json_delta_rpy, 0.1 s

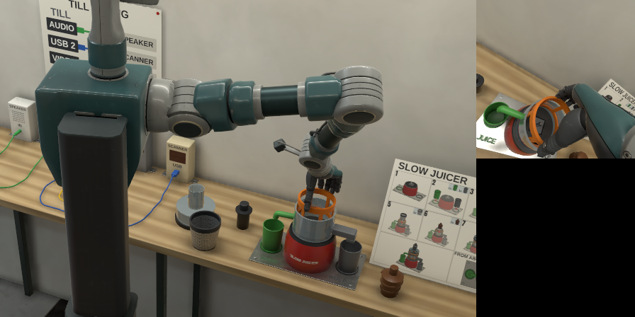R 317 -484 966, -2 2 -100, 90 -43 -2, 94, tips 15 -10 124, 21 99 125, 4 100 125, -13 97 121, -28 93 108. Base. Camera -1188 -296 1989, 85 1 -52, 5 -100 6

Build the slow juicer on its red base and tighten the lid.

{"arm": {"position": {"x": -0.4, "y": 0.8, "z": -2.5}, "grip": 0.83}}
